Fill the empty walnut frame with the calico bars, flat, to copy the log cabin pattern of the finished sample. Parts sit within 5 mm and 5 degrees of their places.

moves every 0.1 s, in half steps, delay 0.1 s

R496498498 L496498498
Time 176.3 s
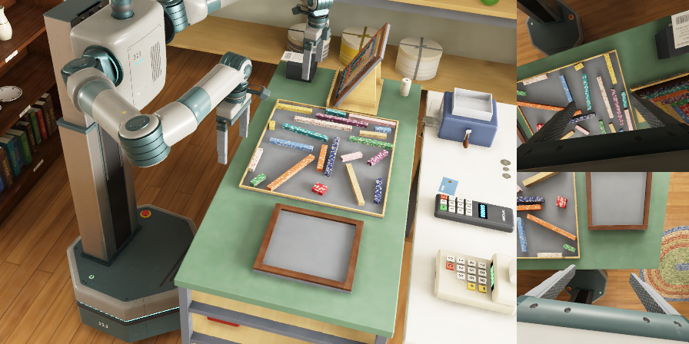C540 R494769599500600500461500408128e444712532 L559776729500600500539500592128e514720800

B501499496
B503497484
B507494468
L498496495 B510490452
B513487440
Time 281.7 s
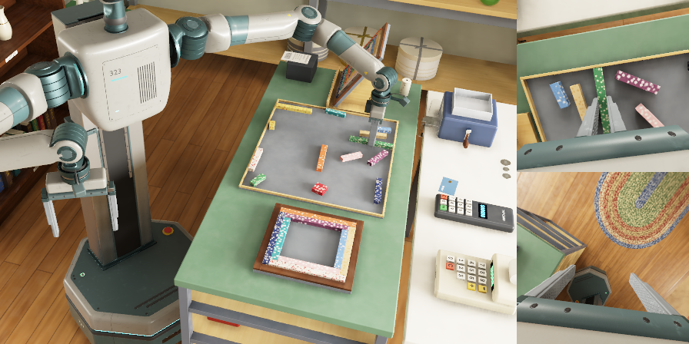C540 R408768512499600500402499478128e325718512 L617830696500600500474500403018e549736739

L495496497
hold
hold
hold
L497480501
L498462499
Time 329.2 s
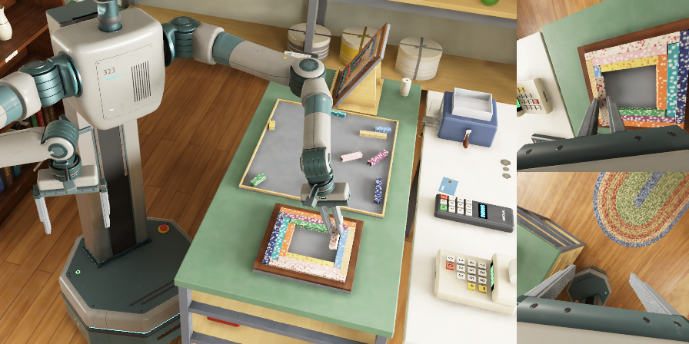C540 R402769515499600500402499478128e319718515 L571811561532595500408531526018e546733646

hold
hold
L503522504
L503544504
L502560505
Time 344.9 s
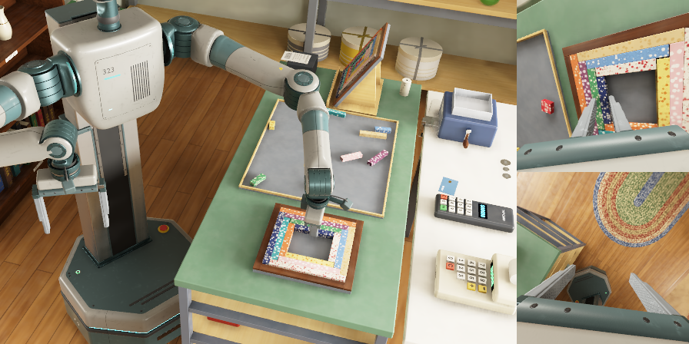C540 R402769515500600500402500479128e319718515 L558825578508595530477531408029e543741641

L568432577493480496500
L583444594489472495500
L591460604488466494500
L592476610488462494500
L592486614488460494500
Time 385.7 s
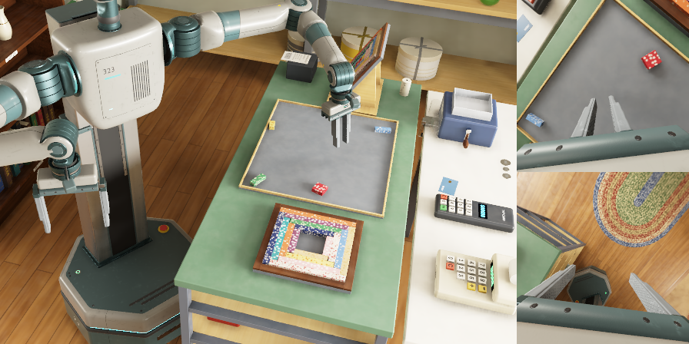C540 R402768515499600500402500479128e319718515 L585811670512599497419508442029e541731747

L508498652498464508500
Re501500498 L508498652500464509500e437502580
L506498651500464509500
L506500651501464507500
L503502652501464507500
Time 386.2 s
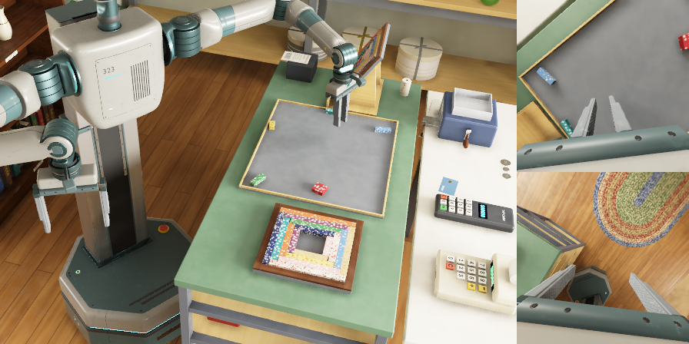C540 R402768515500600500402500479128e319718515 L587811701507600498436503423029e528731765

L503506652501464507500
L500514650503464508500e448502545
L499526643503466508500e457504536
L497538629504470506500e466506528
L498546602502478505500e475506519
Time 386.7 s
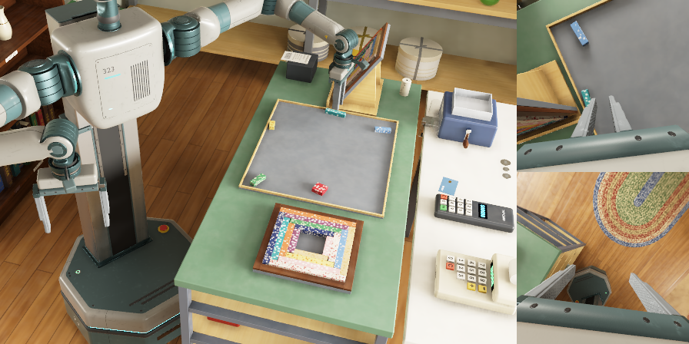C540 R402768515499600500402500479128e319718515 L587815731502600499456500410029e516731776

L498548571
L496540543502494501500
L496524521
L498510508
hold
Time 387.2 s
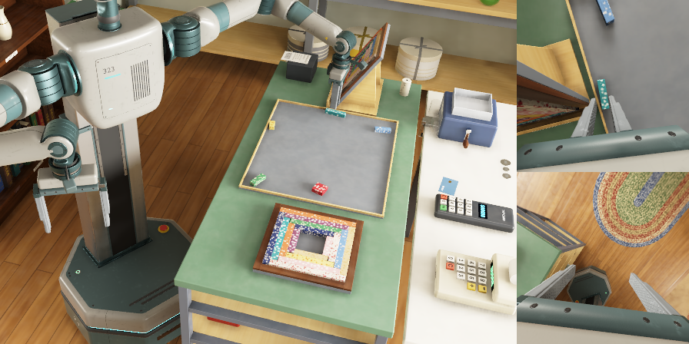C540 R402768515499600500402499479128e319718515 L587823743500600500464500407029e513732778

hold
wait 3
L496496498
hold
L496496498
hold
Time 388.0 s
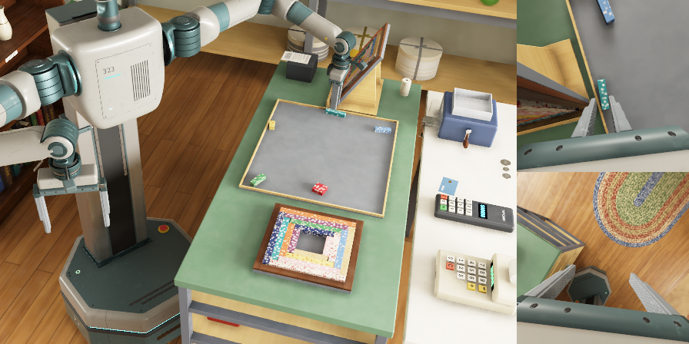C540 R402768515499600500402499479128e319718515 L587823743500600500464500407029e513732778

hold
L495506497498498499500
L494514495
L494520495
L497522496500498500500
L498522499
L497522501
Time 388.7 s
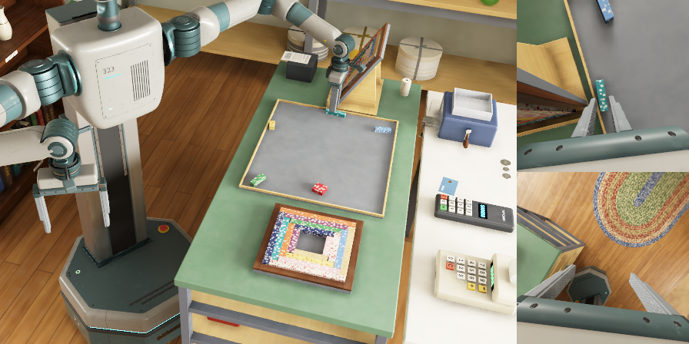C540 R402768515499600500402499479128e319718515 L586826742500600500465500406029e513732778

L497514501
L497508501
hold
hold
hold
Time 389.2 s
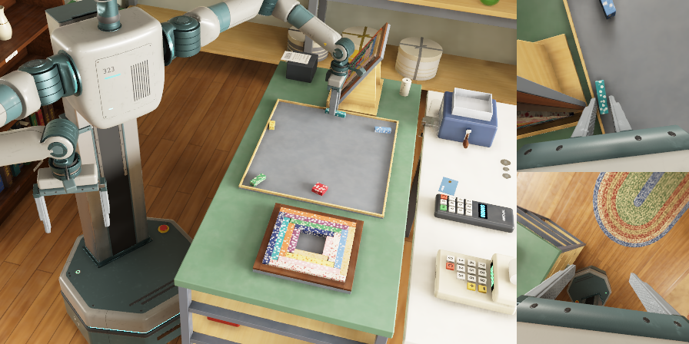C540 R402768515499600500402499479128e319718515 L586829742500600500465500406029e514732777

L498498499500500500471
hold
hold
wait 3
L497480501
L498462499
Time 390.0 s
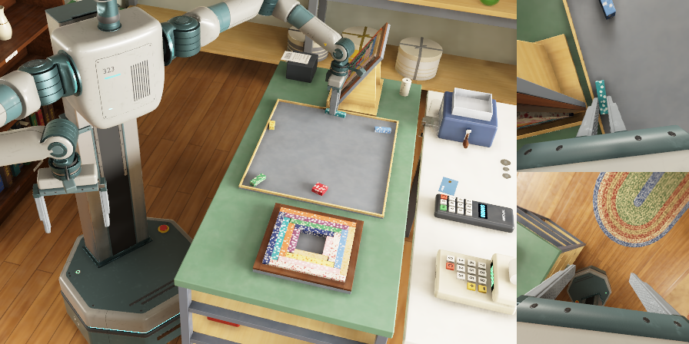C540 R402768515499600500402499479128e319718515 L586829742500600500465500406018e515732777

L502442487
L504432471e497502501
L508430439501500498500
L515434409503498499500
L520444382505498498500
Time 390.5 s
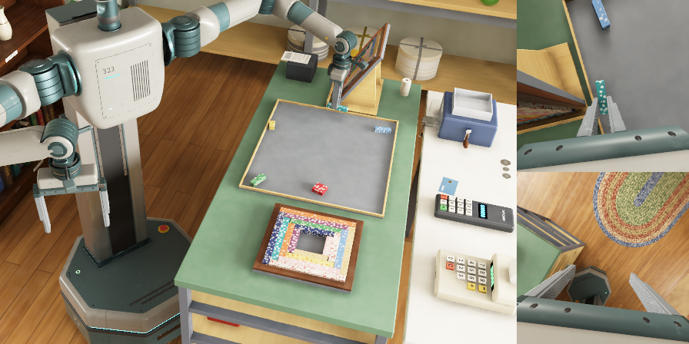C540 R402768515499600500402499479128e319718515 L587820738500600500465500406018e514732778

L521458367507498499500
L516472358508498497500
L513484356508498497500
L509492354506498496500
L505496352505498498500
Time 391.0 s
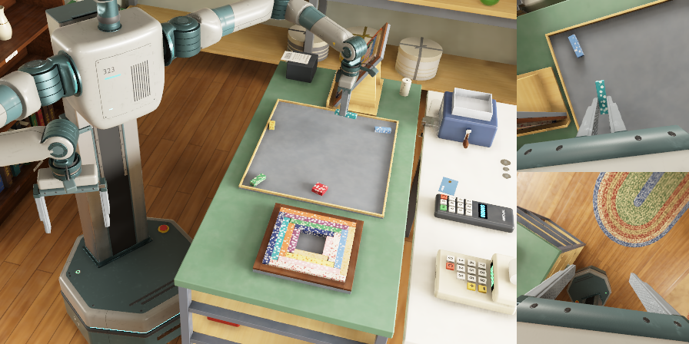C540 R402769515499600500402499479128e319718515 L592812713501600505467505406018e528730765

L501498352505498498500
L498498353505498498500e573500391
L494496353506498496500e567498386
L489496353506496496500e563494380
L482496354506496496500
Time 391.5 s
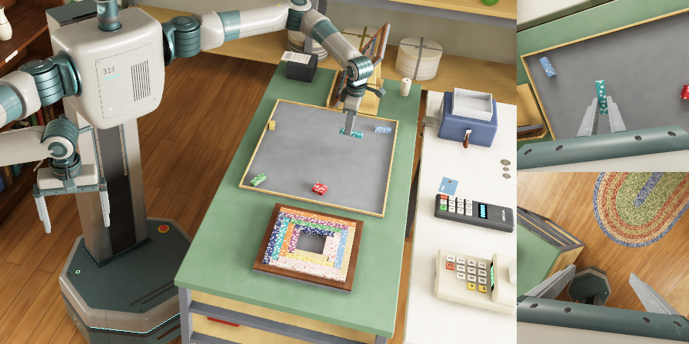C540 R402768515499600500402499479128e319718515 L593812683502600509468509406018e542731745

L478496354506498496500
L474496357506498496500
L470498357508498497500
L465498357508498497500
L461498357508498497500e525498353
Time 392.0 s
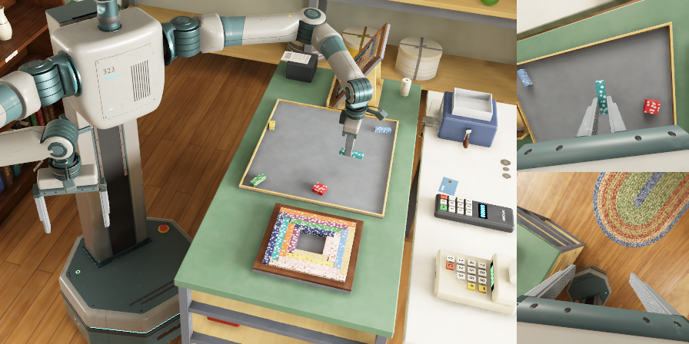C540 R402769515499600500402499479128e319718515 L589811653504599515471515406018e553730720

L457496359506498496500e517496356
L454496362506496496500
L448496364506498496500
L443498365506498496500
L438498365506498496500
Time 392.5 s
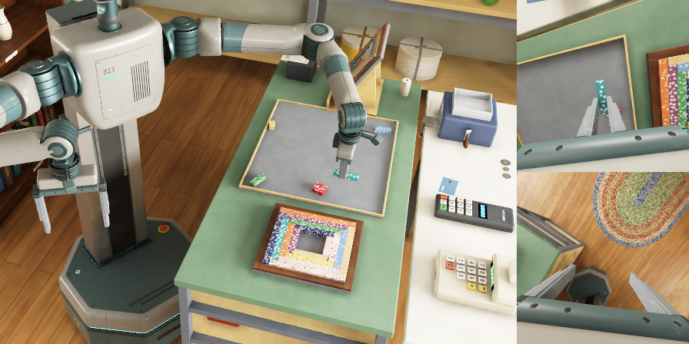C540 R402769515499600500402499479128e319718515 L582811624505598520473521406018e556730692

L435498368506498496500
L431500371505498498500
L428502372505498498500
L427510375506496496500
L425518379506496496500e443514357
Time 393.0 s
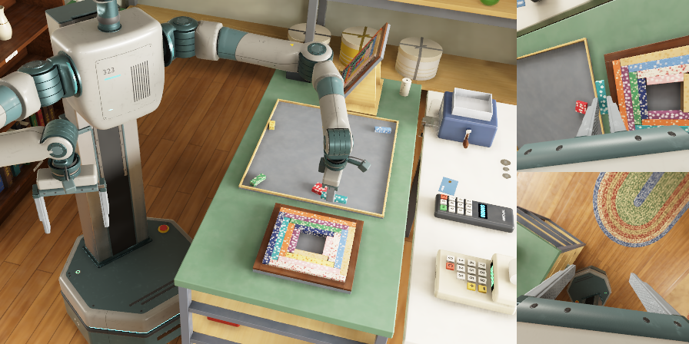C540 R402769515499600500402499479128e319718515 L569811597506597525474526407018e552731663

L427530391506498496500
L434540408
L450546434504500497500
L467546459
L483532480
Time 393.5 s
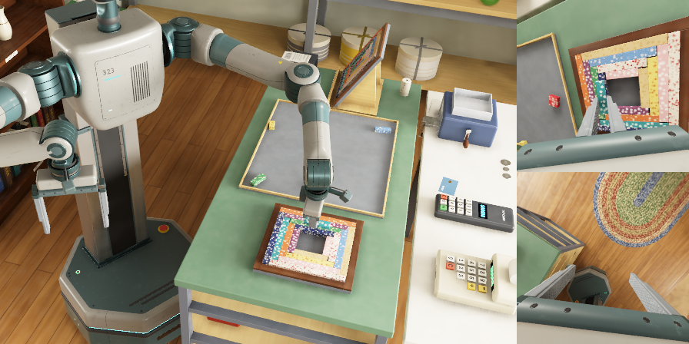C540 R402769514499600500402500479128e319718515 L555818575508595530476531408018e542735638

hold
L498506499497500501500
hold
hold
hold
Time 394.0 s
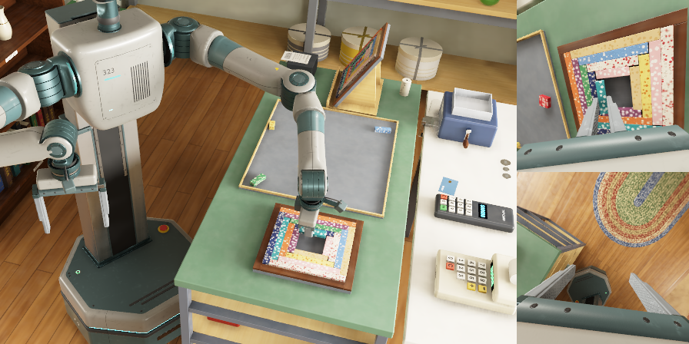C540 R402769515500600500402500479128e319718515 L553822572508595530477531408018e540738635

hold
L500498504
L504498506
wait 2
L500498504
hold
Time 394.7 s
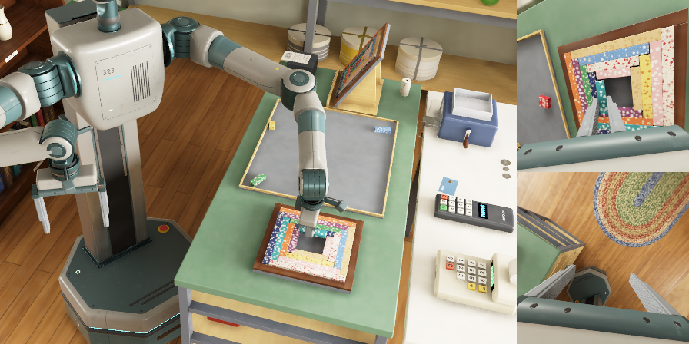C540 R402769515500600500402500479128e319718515 L554822572508595530477531408018e540738635

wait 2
L501502503500498500500
L500508504
L498516504
L498522504
L499522502
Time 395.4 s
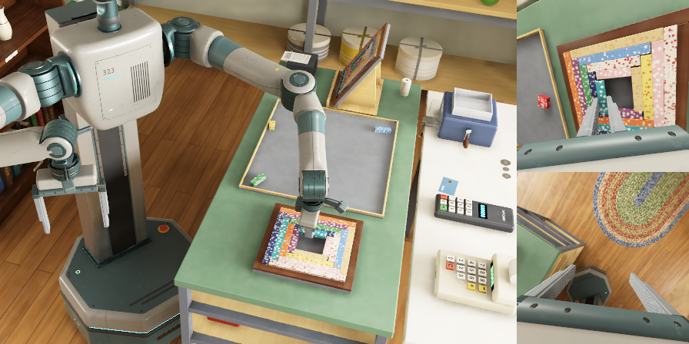C540 R402769515500600500402500479128e319718515 L554824572508595530477531408018e540739635

L499520502
hold
L501506503
hold
hold
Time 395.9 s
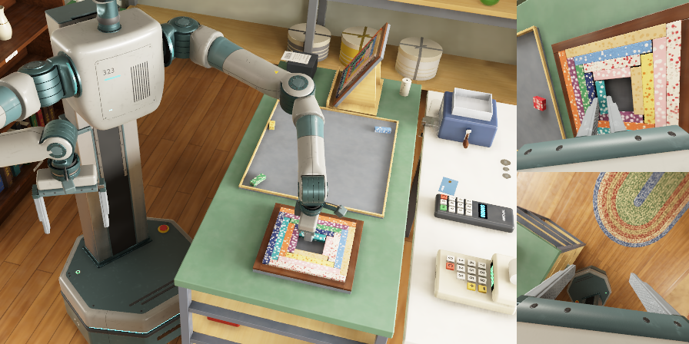C540 R402769515500600500402500479128e319718515 L554827572508595530477531408018e539741635

hold
L498498504500500500511
hold
hold
L501498503
L500498504
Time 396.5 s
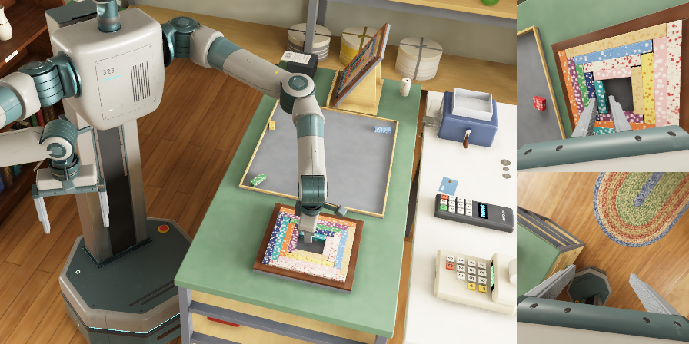C540 R402769515500600500402500479128e319718515 L554827572508595530477531408029e539741635

L503496513
L505494521
L505494521
hold
L499498502
L496498494
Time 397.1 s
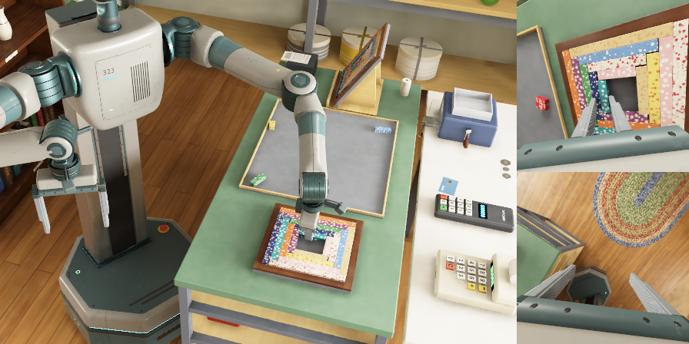C540 R402769515500600500402500479128e319718515 L554827575508595530477531408030e541741637

L496488494
L497474501500502500500
L497460514499508502500
L494454529499518506500
L491454540497528510500
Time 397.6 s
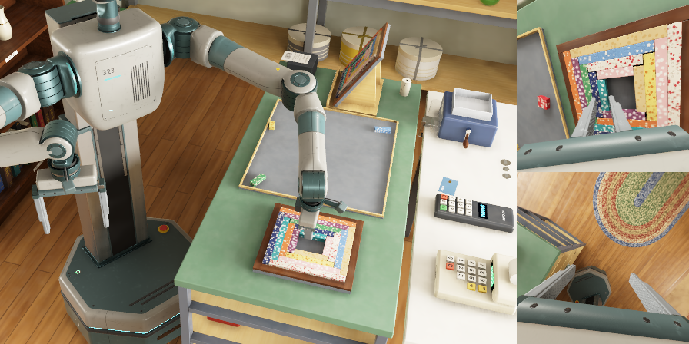C540 R402769515500600500402500479128e319718515 L554824574508595530476531408029e541739637

L487456547497538514500
L484462553497542514500
L483468556497546514500
L482472558497546514500
L481478560497546514500
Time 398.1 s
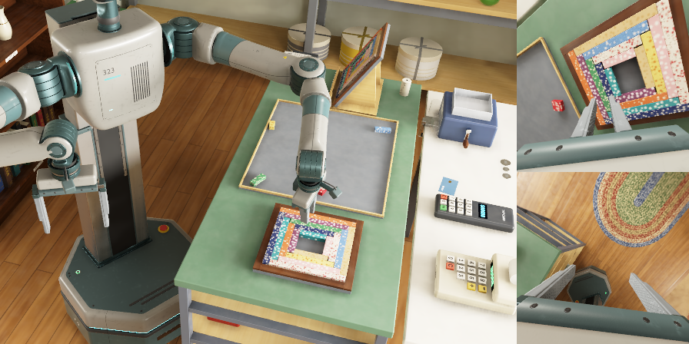C540 R402769515500600500402500479128e319718515 L551816583507596526452526416029e547733649

L478480561497546514500
L476484560497544514500
L476486560495546513500
L474490561495546513500
L472494560495546513500
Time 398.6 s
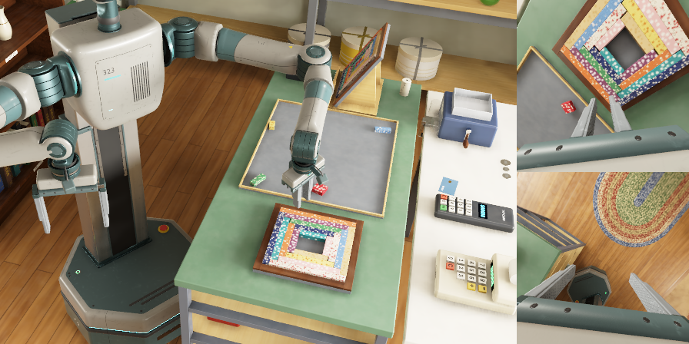C540 R402769515500600500402500479128e319718515 L547812594506598521426519436029e553731664

L470496559496546512500
L470498559496546512500e511494557
L468498558497546510500
L468498558495546511500
L464498558495546509500
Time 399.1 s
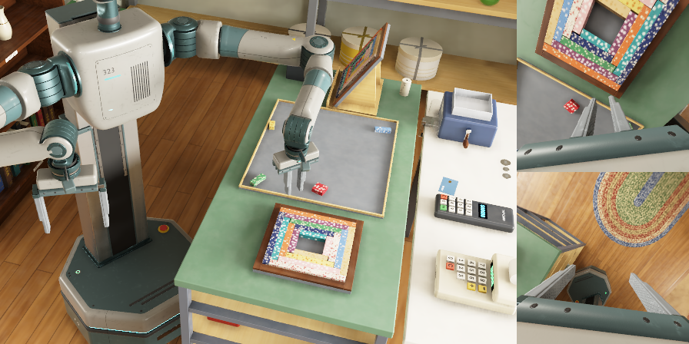C540 R402769515500600500402500479128e319718515 L541811606505599516408510463029e555730677

L465500556495546509500
L463500555495546509500
L461502554495546509500
L459502553495546509500
L458504552494548508500
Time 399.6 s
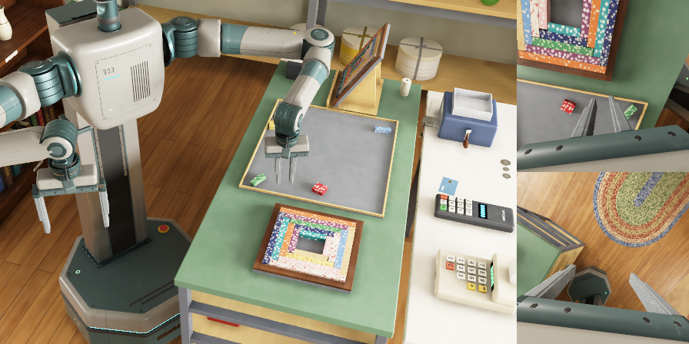C540 R402769515500600500402500479128e319718515 L534811617503599511400504495029e556731690

L459506551495548506500
L459510551495548506500
L457512550495546506500
L458516548495546506500e497504541
L455518544493546505500
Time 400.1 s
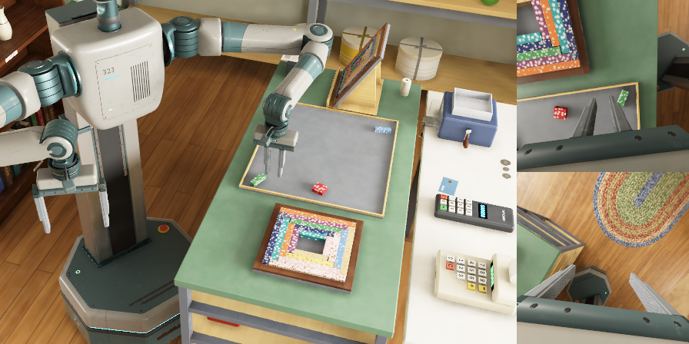C540 R402769515500600500402500479128e319718515 L526813627502600506404500528029e556732700

L456524543494548504500
L458528539494546504500
L462532535495542502500
L470534528495536502500
L478532520496524503500
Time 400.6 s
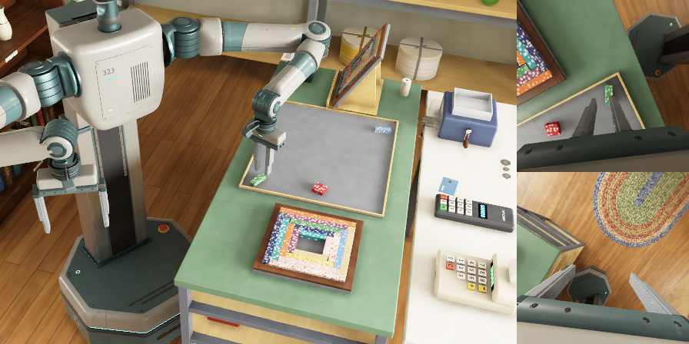C540 R402769515499600500402500479128e319719515 L517818635501600501418500558029e555735708

L486528513
L493518505
L498508504500502500500
hold
L499498502
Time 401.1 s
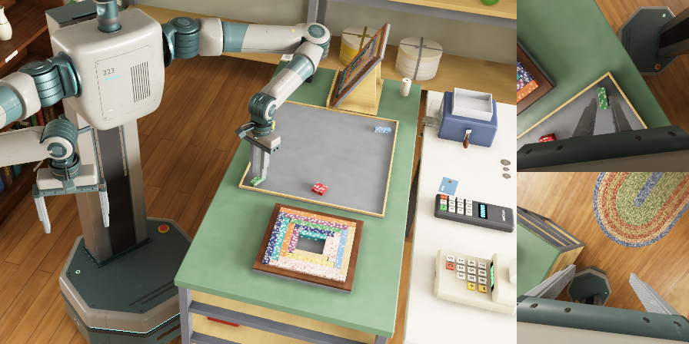C540 R402769515499600500402500479128e319719515 L514824637500600500425500566029e555738710

hold
hold
hold
hold
L498500499
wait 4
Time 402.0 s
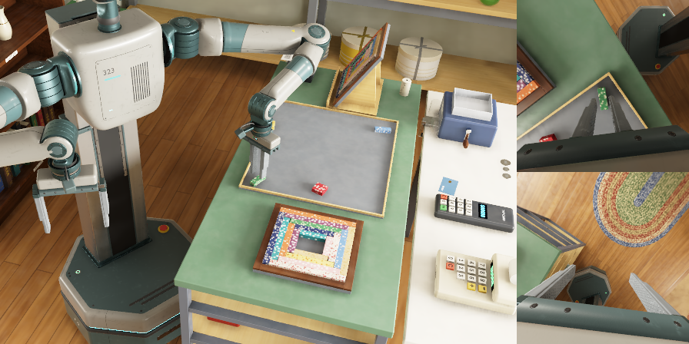C540 R402769515499600500402500479128e319719515 L514824637500600500425500566029e555738709

L499514502
L499528502
L499536502
L499532502
L499520502
L499510502
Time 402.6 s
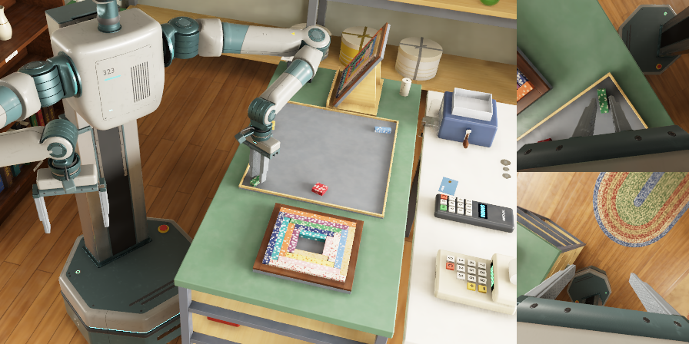C540 R402769515499600500402500479128e319719515 L514829637500600500425500566029e555740709

hold
hold
L499500502500500500471
hold
hold
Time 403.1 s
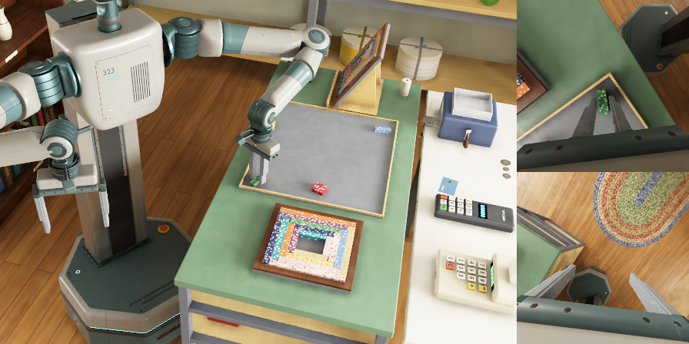C540 R402769515499600500402500479128e319719515 L514830637500600500425500566021e555741709

hold
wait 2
L496482503
L500464500
L506444492e503466495
L517432480
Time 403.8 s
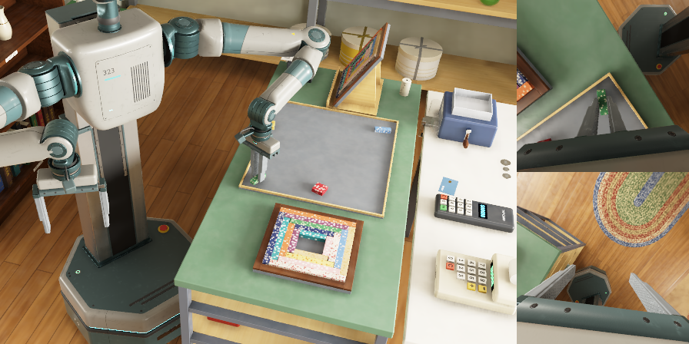C540 R402769515499600500402500479128e319719515 L514827637500600500425500566018e555740709

L536428456501496503500
L555432431504490506500
L569442409504482511500
L574456394504476513500
L574470385503474515500e504490412
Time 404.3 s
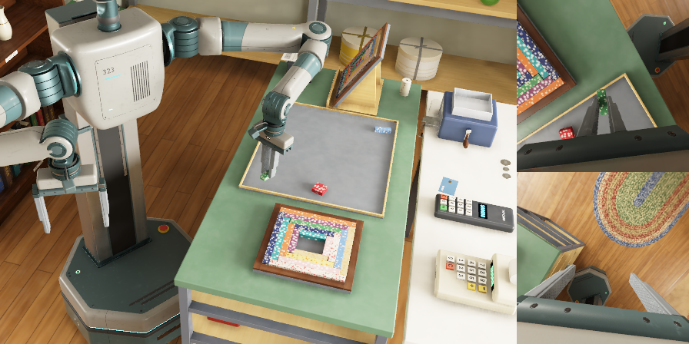C540 R402769515499600500402500479128e319718515 L524814625496600502421496562018e556733704

L571482379506474514500e502494395
L566490374506474514500e497500386
L560496369506474514500e491506377
L555500366506472514500
L548504365507472513500
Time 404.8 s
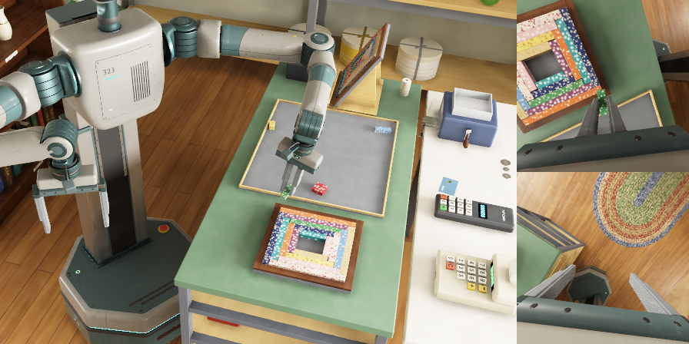C540 R402769515499600500402499479128e319718515 L538811600483598505413483546018e556732684

L541514366509472513500
L535522365510474512500
L527534377510476512500
L520544391507480508500
L512550423504486505500
